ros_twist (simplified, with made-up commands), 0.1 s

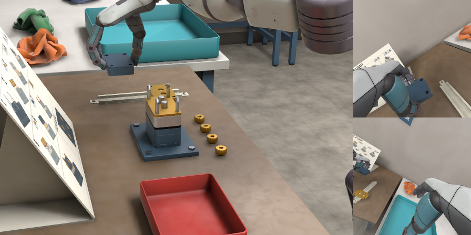R 546 -430 444, 0 0 -100, 100 0 0, 119, tips 21 -14 152, 30 130 154, 6 130 155. L 796 12 150, 2 0 -100, -99 -12 -1, 53, tips 22 -20 153, 34 -94 155, 10 -94 154. Camera 837 1343 585, -12 -91 -40, -99 13 1

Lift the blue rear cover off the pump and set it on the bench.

right_twist: {linear: {x: 0.001, y: 0.001, z: 0.000}, angular: {x: 0.00, y: 0.00, z: 0.00}}
right_gripper: {position: 0.119}
right_thumb: {thumb_x: 0.000, thumb_y: 0.000, thumb_z: 0.000}
right_index: {index_x: 0.000, index_y: 0.000, index_z: 0.000}
right_middle: {middle_x: 0.000, middle_y: 0.000, middle_z: 0.000}
left_twist: {linear: {x: 0.009, y: -0.001, z: -0.175}, angular: {x: 0.00, y: 0.00, z: 0.00}}
left_gripper: {position: 0.038}
left_thumb: {thumb_x: 0.000, thumb_y: 0.000, thumb_z: 0.000}
left_index: {index_x: 0.000, index_y: 0.000, index_z: 0.000}
left_middle: {middle_x: 0.000, middle_y: 0.000, middle_z: 0.000}
